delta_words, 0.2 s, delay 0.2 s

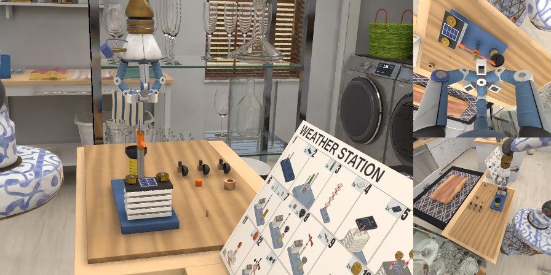R -141 201 1027, 1 100 0, -27 0 96, 11, tips 0 -14 132, 11 7 131, -12 6 132. Base. Camera 1336, 1 27 96, 100 -3 0

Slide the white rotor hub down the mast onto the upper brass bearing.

R left 3 down 16 near 24 cw 1 close 11t500504498i495496496m506497496 B500500500
